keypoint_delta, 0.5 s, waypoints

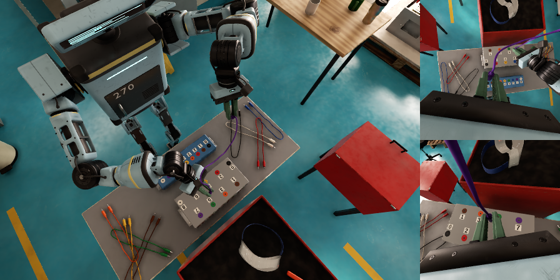R 11 906 154, 61 71 -35, -48 -2 -88, 11. L 82 653 367, 15 91 -39, -93 0 -36, 11. Base. Camera 1149, 1 92 39, 100 -2 0

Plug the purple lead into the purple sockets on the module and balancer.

R469530432488500475496500497 L490570447501510531479510521 B499500500
